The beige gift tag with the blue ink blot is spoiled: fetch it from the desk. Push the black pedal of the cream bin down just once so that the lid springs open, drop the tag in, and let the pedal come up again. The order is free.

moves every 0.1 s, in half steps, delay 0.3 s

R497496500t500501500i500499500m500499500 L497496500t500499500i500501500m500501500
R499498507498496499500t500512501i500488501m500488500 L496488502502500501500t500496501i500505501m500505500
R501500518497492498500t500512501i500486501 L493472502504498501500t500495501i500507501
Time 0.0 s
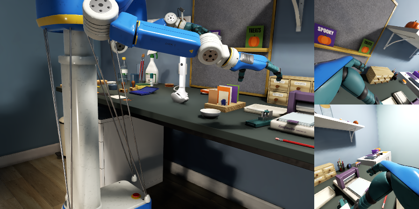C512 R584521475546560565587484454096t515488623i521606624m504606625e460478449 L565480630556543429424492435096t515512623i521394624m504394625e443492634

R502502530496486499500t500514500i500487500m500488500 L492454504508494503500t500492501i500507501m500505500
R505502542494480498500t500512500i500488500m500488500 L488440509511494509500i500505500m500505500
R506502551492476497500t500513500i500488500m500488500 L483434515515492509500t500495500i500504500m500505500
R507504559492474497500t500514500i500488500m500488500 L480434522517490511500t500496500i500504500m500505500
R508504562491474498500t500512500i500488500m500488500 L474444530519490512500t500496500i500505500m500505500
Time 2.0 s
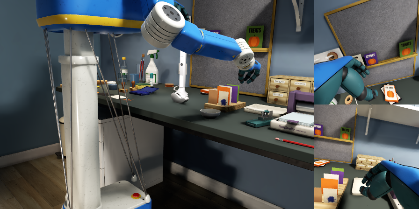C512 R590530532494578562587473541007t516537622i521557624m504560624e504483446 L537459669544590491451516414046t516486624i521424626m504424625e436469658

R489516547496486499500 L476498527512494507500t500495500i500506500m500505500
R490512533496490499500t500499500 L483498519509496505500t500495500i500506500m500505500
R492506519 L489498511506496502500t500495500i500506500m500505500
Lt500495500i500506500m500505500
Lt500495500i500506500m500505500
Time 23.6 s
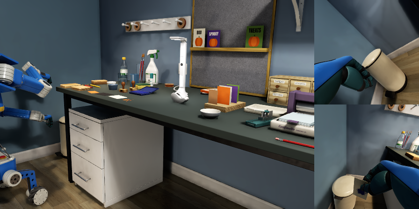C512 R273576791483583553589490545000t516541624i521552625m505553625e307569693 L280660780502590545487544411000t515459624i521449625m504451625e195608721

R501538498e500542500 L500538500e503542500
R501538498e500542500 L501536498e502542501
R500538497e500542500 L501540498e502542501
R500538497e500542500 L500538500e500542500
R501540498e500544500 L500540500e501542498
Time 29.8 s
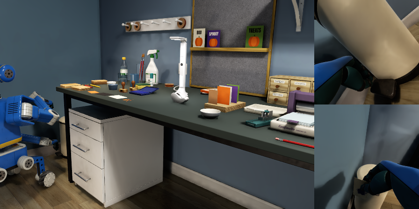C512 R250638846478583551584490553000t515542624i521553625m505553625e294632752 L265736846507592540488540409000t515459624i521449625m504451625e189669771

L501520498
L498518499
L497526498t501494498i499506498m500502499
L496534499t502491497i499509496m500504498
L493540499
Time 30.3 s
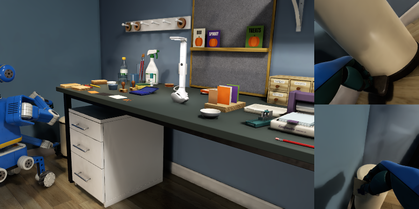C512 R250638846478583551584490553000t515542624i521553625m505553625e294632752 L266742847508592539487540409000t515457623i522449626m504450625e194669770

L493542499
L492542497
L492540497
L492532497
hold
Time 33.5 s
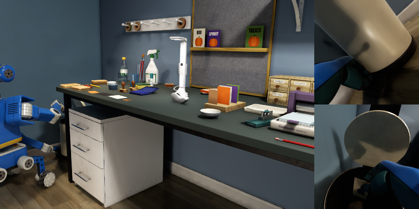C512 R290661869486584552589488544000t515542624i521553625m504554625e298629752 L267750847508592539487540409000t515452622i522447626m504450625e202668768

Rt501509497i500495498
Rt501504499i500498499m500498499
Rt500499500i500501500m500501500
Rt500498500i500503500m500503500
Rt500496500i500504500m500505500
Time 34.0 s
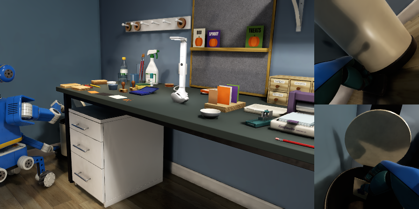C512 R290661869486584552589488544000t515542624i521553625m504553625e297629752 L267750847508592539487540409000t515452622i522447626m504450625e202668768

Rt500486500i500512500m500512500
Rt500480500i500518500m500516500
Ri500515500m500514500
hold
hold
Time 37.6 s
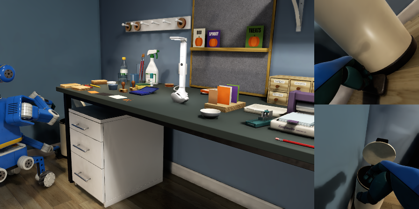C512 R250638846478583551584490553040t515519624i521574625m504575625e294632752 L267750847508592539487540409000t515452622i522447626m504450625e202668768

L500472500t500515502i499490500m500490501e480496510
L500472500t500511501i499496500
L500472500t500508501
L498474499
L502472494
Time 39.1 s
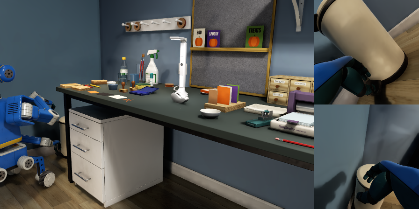C512 R250638846478583551584490553040t515519624i521574625m504575625e294632752 L273731832508592539487540409025t515473625i521433626m504433626e189671768

hold
hold
hold
hold
hold
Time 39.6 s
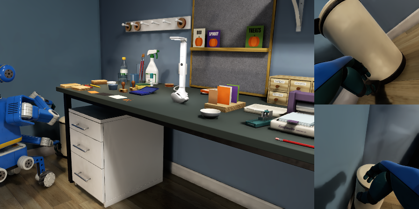C512 R250638846478583551584490553040t515519624i521574625m504575625e294632752 L274730830508592539487539409025t515473625i521433626m504433626e189672767

hold
hold
hold
hold
hold
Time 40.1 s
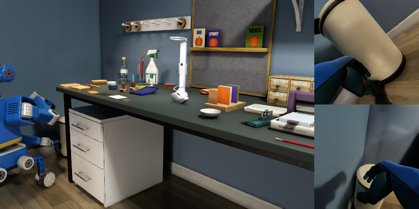C512 R250638846478583551584490553040t515519624i521574625m504575625e294632752 L274730830508592539487539409025t515473625i521433626m504433626e189672767

done
